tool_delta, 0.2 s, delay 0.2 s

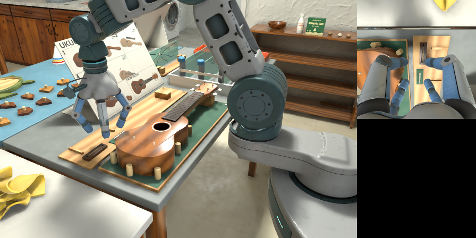R -210 408 715, 1 100 0, -28 0 96, 63, tips 0 -41 158, 41 0 157, 0 41 158, -41 0 157. Base. Camera 495, 0 48 88, 100 1 0

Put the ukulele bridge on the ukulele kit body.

R548485522500501500501i500500500m500500500r500500500 B500500500
